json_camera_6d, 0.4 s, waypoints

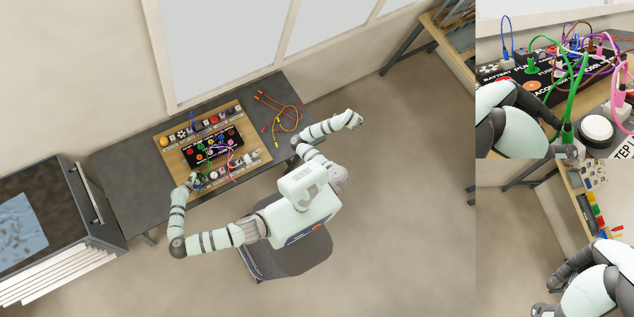R 605 -158 1842, 9 52 85, 79 -56 26, 11, tips 13 23 104, 13 55 105, 5 37 62. L -182 106 1875, 60 13 79, 17 94 -29, 11, tips 13 -23 104, 13 -56 106, 5 -37 61. Base. Camera 2694, 7 -33 -94
{"right": {"position": [0.605, -0.158, 1.842], "rotation": [-0.609, -0.649, 0.456, 0.789, -0.558, 0.259], "gripper": 0.011, "thumb": [0.013, 0.023, 0.104], "index": [0.013, 0.055, 0.105], "middle": [0.005, 0.037, 0.062]}, "left": {"position": [-0.182, 0.106, 1.875], "rotation": [0.778, -0.314, -0.544, 0.174, 0.940, -0.293], "gripper": 0.011, "thumb": [0.013, -0.023, 0.104], "index": [0.013, -0.056, 0.106], "middle": [0.005, -0.037, 0.061]}, "base": [0.000, 0.000, 0.000]}

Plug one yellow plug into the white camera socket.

{"right": {"position": [0.605, -0.158, 1.842], "rotation": [-0.609, -0.649, 0.456, 0.789, -0.558, 0.258], "gripper": 0.011, "thumb": [0.013, 0.023, 0.104], "index": [0.013, 0.056, 0.105], "middle": [0.005, 0.037, 0.062]}, "left": {"position": [-0.183, 0.076, 1.812], "rotation": [0.843, -0.227, -0.487, 0.081, 0.950, -0.302], "gripper": 0.011, "thumb": [0.013, -0.023, 0.104], "index": [0.013, -0.056, 0.105], "middle": [0.005, -0.037, 0.063]}, "base": [0.000, 0.000, 0.000]}
